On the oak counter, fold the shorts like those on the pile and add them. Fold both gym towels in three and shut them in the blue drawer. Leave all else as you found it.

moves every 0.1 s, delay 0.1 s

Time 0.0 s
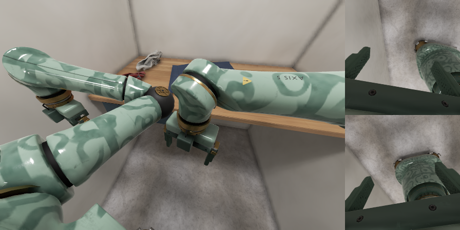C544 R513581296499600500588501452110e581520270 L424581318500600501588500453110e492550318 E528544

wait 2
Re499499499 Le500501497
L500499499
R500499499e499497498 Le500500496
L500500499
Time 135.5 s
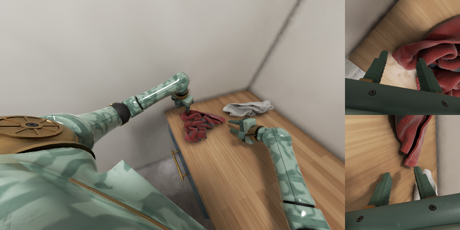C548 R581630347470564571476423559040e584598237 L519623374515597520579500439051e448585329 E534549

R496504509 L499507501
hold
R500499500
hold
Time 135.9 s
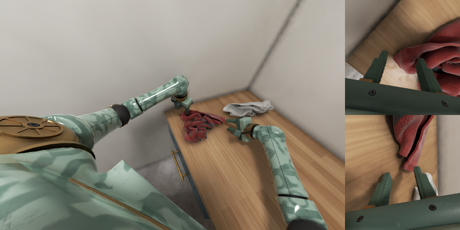C548 R580632350470564571475423559040e582597241 L519626375515597521580500440051e448586328 E534549

R500500500
R500500500 L500501500
R500500500 L500503500
R499500501 L500505500
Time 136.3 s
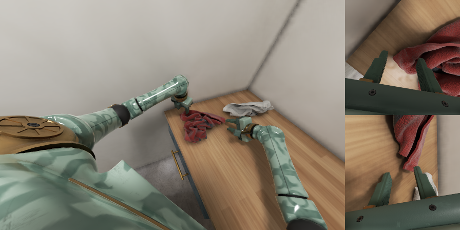C548 R580632350470564571475423559040e582597241 L519626375515597521580500440051e448586328 E534549

R499501501 L499505500
R499501501 L499505500
R499501500500501500500 L500505500
R499501500 L500505500
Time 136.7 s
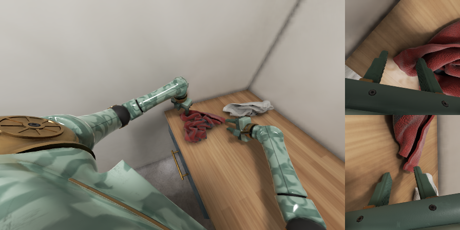C548 R580632351470564571475423559040e582597241 L519629375515597521580500439051e448587328 E534549

R499501500 L500505501
R499501501 L499505501
R499501501 L499505500
L499504500
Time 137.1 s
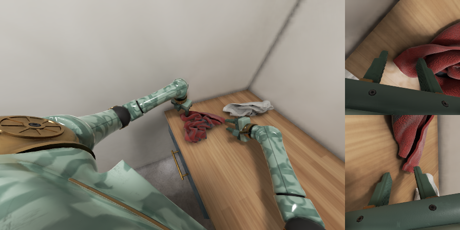C548 R579633351471564571475423559040e582596241 L518631376515597521580500439051e448588327 E534549

R500500500 L500504500
R499501501 L500504500
R499501501 L500505501
hold
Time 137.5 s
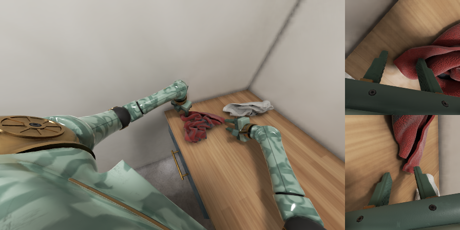C548 R579634352471564571475423559040e581596242 L518633376515597521580500439051e448588327 E534549

hold
L500499499
hold
R500500500
R499500502
R497499505
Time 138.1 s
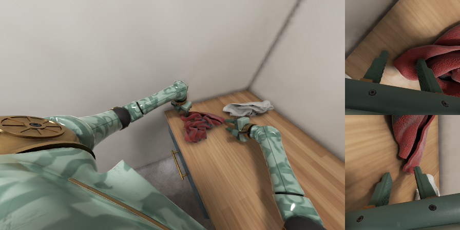C548 R579634352471564571475423559040e581596242 L519633376515597521580500439051e448588327 E534549

R496499508
R495499510
R495499510
R496499510
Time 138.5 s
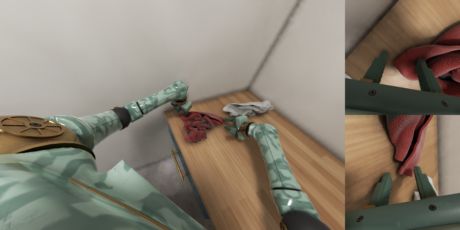C548 R577634355471564571475423559040e580594245 L518633376515597521580500439051e448588327 E534549

R496499508
R497498507
hold
hold
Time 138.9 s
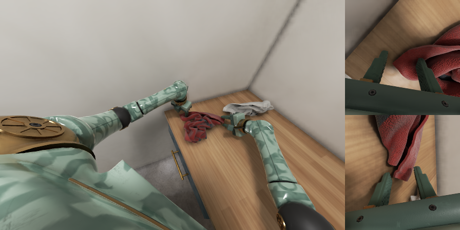C548 R576634359471564571475423559040e579591249 L519633376515597521580500439051e448588327 E534549

hold
R499499499499500501492
hold
R500498500500500500500
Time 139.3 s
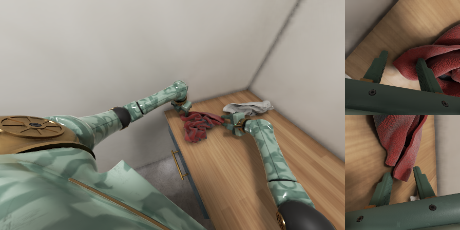C548 R576633359470565570476424560032e579591250 L519633376515597521580500439051e448588327 E534549

R500499500500500500492
hold
R499500500500500500492
R500499500
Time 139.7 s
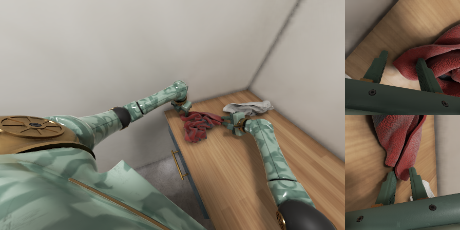C548 R576633359470565570476424560016e579591250 L519633376515597521580500439051e448588327 E534549

R500499499500500500493
hold
R500500499500500500497
hold
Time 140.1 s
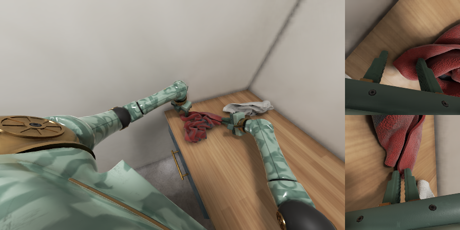C548 R576633359470565570476424560003e579591250 L519633376515597521580500439051e448588327 E534549

R500499500500500500497
L500500499
L501504499
L502508498500501499500
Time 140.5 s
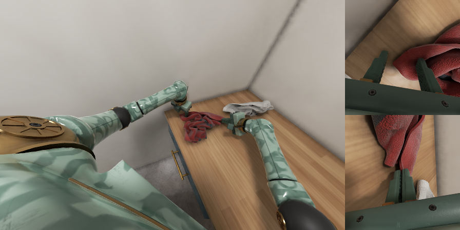C548 R576633359470565570476424560002e579591250 L519634376515597521580500439051e448588326 E534549

L502507498
hold
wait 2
L500502499
hold
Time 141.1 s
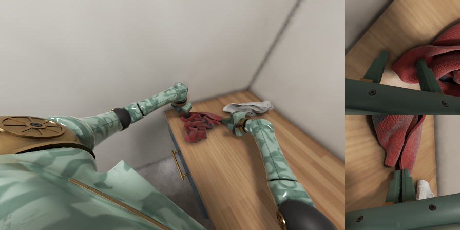C548 R576633359470565570476424560002e579591250 L519636376517596520579499439051e448589326 E534549

L499502499
hold
L500502500
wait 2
L499502499500500501497
hold
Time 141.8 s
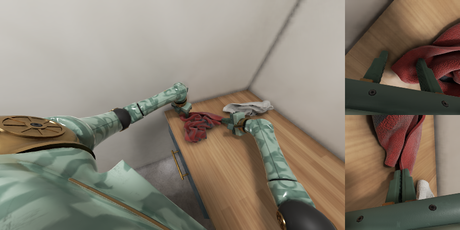C548 R576633359470565570476424560002e579591250 L519636376517596520579499439051e448589326 E534549

L499502500500500501497
hold
R499500500 L499502500500500501497
hold
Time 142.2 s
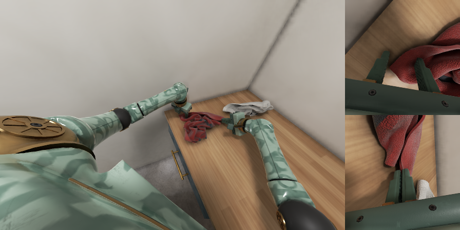C548 R576633359470565570476424560002e579591250 L519636376517597520579499439043e449589326 E534549

L499502500500499501497
hold
L499502500500500501497
hold
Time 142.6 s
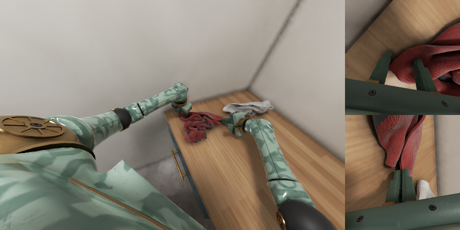C548 R576633359470565570476424560002e579591250 L519636376516597520580499439037e449589326 E534549

L499502501501500500497
hold
L498502500500500501497
hold
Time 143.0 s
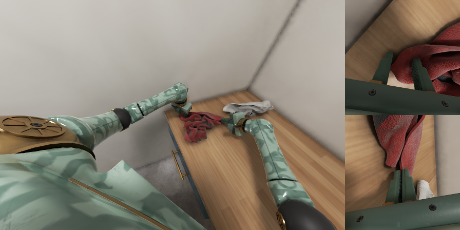C548 R576633359470565570476424560002e579591250 L520636376517596520579499439034e448589326 E534549

L499503500500500501497
L499502500
L499502500500500501497
hold
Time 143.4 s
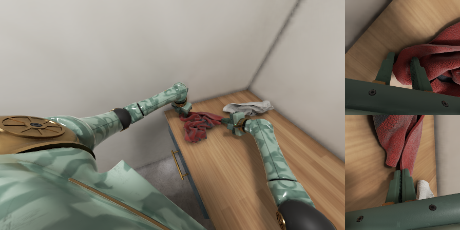C548 R576633359470565570476424560002e579591250 L519636376517597520579499439029e449589326 E534549

L499502500500500501497
hold
L498502501501500500497
hold
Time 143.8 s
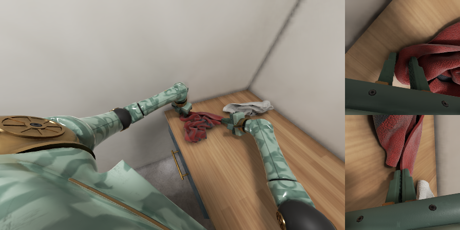C548 R576633359470565570476424560002e579591250 L520636376516597520579499439021e449589326 E534549

L498502500500500501497
hold
L499503500500500501497
L499502500
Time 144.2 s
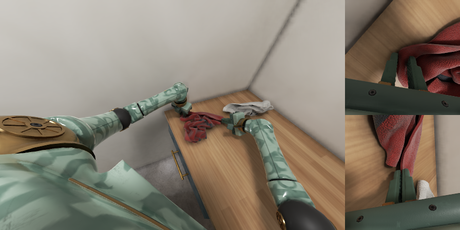C548 R576633359470565570476424560002e579591250 L519636376516597520579499439015e449589326 E534549

L499502500500500500497
hold
L499502500500500501497
hold
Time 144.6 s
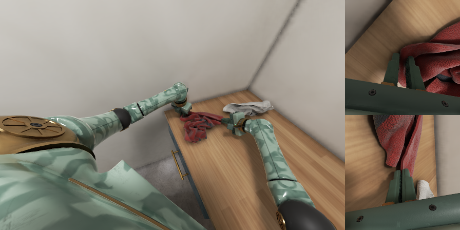C548 R576633359470565570476424560002e579591250 L519636376517597520579499439010e449589326 E534549

L499502500500500501497
hold
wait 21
L498502501500499500497
hold
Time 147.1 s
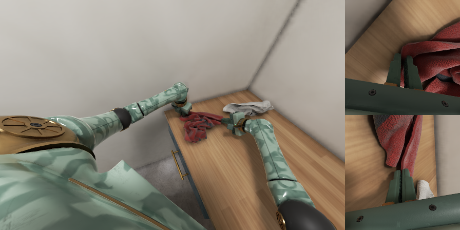C548 R576633359470565570476424560002e579591250 L519636376516597520579499439007e449589326 E534549

hold
L499502500
hold
L499502500500500501497
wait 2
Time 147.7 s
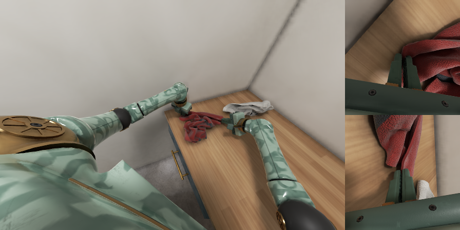C548 R576633359470565570476424560002e579591250 L519636376516597520579499439005e449589326 E534549

R500491499 L499494499
R501482498 L500485498
R501478496501500499500 L501478497501500500500
R501478495 L501477496
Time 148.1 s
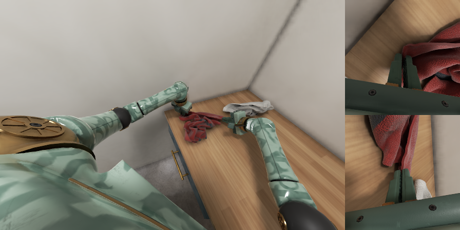C548 R576630359470565570476424560002e580591249 L519633375516597520579500439005e448588326 E534549

R501479494499500500500 L502478495500501500500
R501480493498501501500 L502479494500503500500
R503481490496503502500e503502496 L503480492500507500500
R503481486495505503500e503502495 L504480490500509499500
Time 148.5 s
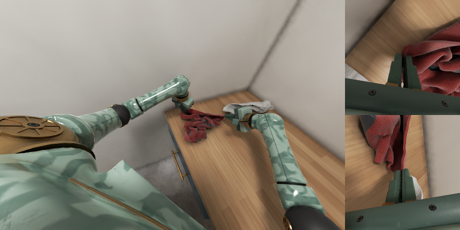C548 R577620356471565570477424561002e582592246 L520623373517596521577500436005e447585329 E534549

R503481483494506503500e506502493 L505479488499511499500
R504481480493505504500e508501493 L505479486499512499500
R505481478492505504500 L506479484500512499500
R505479477492506504500 L506478484500513499500
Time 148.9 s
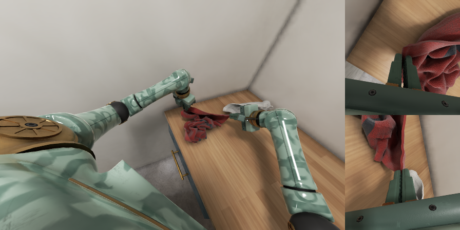C548 R578613350474569567485428568002e584593244 L522616368520596517568499426005e447583330 E534549

R505479476492507504500 L507477482500514499500
R505478475492507505500 L507476480500514499500
R506479473491507505500 L508477479500515499500
R507480471491507504500 L508479478500516499500
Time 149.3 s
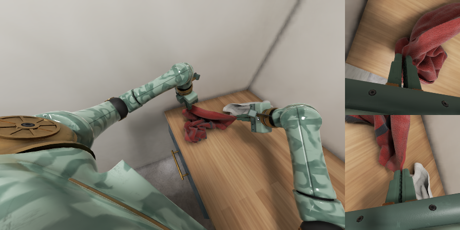C548 R581603339476576561497437577002e590592240 L525605360525596513550499414005e447579333 E534549

R507483471491507504500 L508481477500516499500
R506486471491508505500 L508483477500516499500e507496503
R506488470490508505500 L509486478500516499500e508498502
R506489470490508505500 L509487477499516499500e508497502
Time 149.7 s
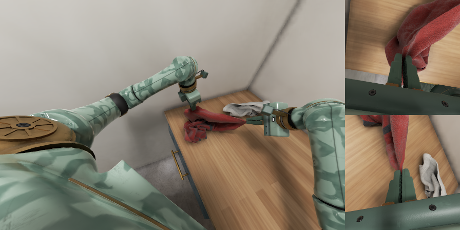C548 R584597328478581555508445583002e595591237 L528598352528596508532499405005e448577334 E534549

R507490470490507505500 L508488477500517499500
R506492470490507506500 L508490477500517499500
R506493470490508506500 L508492478500516499500
R506494471490508505500e519487485 L508492478500515499500
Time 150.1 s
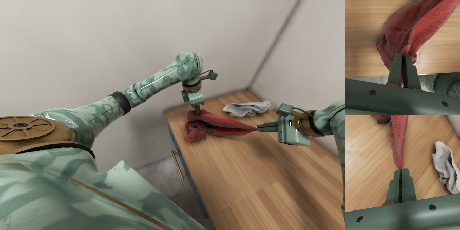C548 R587592314478586545523460588002e606585230 L532593341531595500506499400005e452576336 E534549

R505495472491507504500 L508493478500515499500
R505495473491507504500 L507494479500515499500
R505496474492507505500 L506495481500514499500
R505497475492506505500 L506495481500513499500e511502498
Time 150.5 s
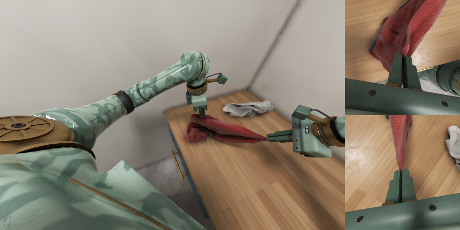C548 R589590303478590537535472589002e614580222 L536591332531595494485499401005e456575336 E534549

R504497476492506504500 L506496482500513499500
R505496477493506504500 L506496483500513499500
R504496479493505504500 L506495484500512499500
R503497480493505503500 L505495485500511499500
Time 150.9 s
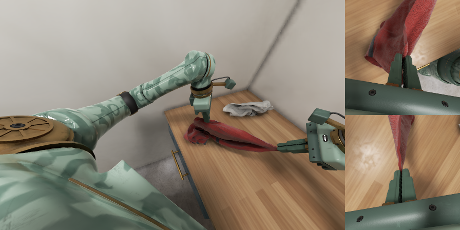C548 R591589294476592531543482588002e618576217 L538589326531595489469499405005e459576335 E534549

R503496482494505502500 L504495486500510500500
R503496483495505503500 L504495486500509500500
R503496483495504503500 L504495487500509499500
R503496484495504503500e505492490 L504495488500509499500
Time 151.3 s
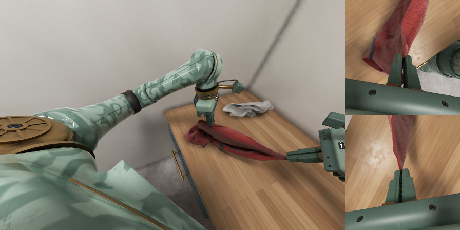C548 R592588287474593525550491586002e622571211 L540587320529594485456500410005e463574335 E534549

R503495485495504502500e505492491 L504495488500509499500
R502496486495504502500 L503496489500508500500
R501497490 L502497493500505500500
hold
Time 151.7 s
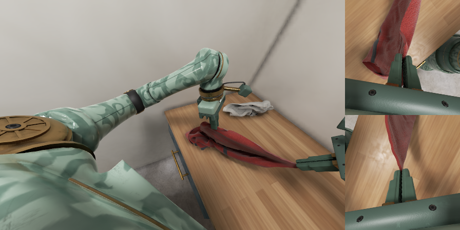C548 R594586280472594520555498583002e624567207 L542586315528594482445500416005e466573335 E534549

hold
hold
hold
hold
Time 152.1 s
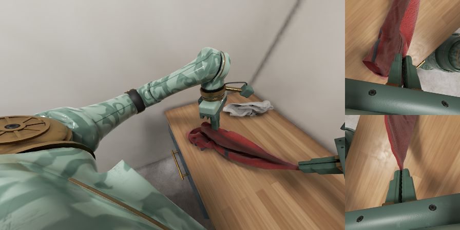C548 R594586279472594520556499583002e624567206 L542585315528594481444500417005e466573335 E534549

R500499500 L499499500
R500495500e502489497 L499495499e496489504
R500490499e504477494 L499490499e491474507
R500483499e503469492 L499483499e489464507
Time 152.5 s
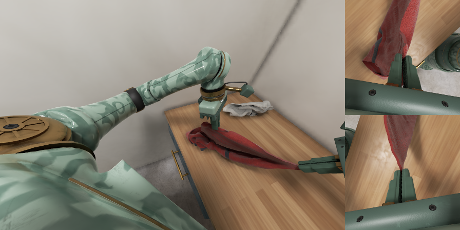C548 R594586280472594519556499583002e625566206 L542585315528594481444500417005e466573336 E534549

R499479499e502466493 L499479499e490460505
R499475499e501464495 L499475499e491458504
R500472499e501464496 L500472500e493457503
R500475499e499469497 L500475500e494463501
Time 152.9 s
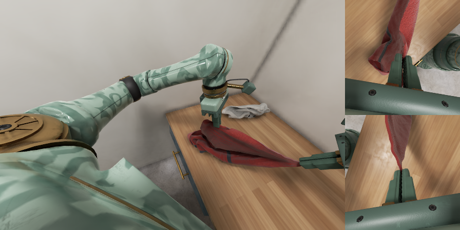C548 R596584282472594520556499583002e628558206 L544584317528594481444500417005e463561342 E534549

R500478500e498472497 L500478500e495469499
R500478500e498472497 L499477500e495469498
R500476500e498472497 L499476500e496468498
R499477499e498472497 L499477499e496469498
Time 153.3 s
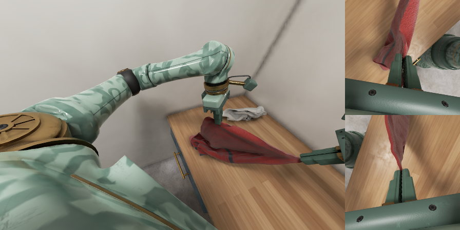C548 R598584285472594520556499583002e629555207 L546583320528594481444500417005e463557343 E534549

R499477499e498473497 L500478499e497471498
R500477500e498473498 L500477500e497471498
R500476500e498473498 L500476500e497470498
R500477500e498473498 L500477500e497470498
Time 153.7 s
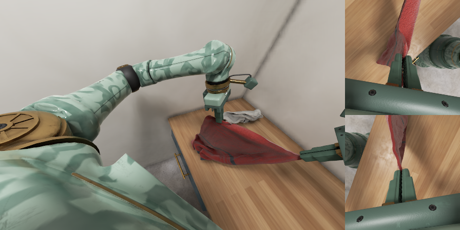C548 R599584287472594520556499583002e629555209 L547584322528594481444500417005e464556344 E534549

R500477499e499473498 L499477499e497471498
R500478499e499475498 L499478499e497473498
R500478500e499475498 L500478500e498472499
R500479500e499475499 L500479500e498473499
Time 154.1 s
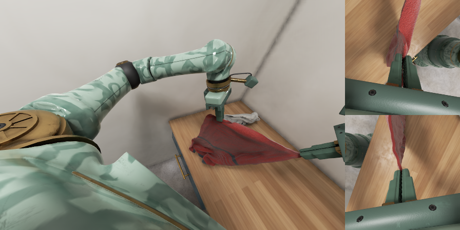C548 R600584289472594520556499583002e630552210 L548584324528594481444500417005e464551345 E534549

R500480500e499476499 L500480500e498475499
R500480500e499477499 L499481499e498475499
R500483500e499479498 L499483499e498476499
R500488499e499481498 L500487500e498479499
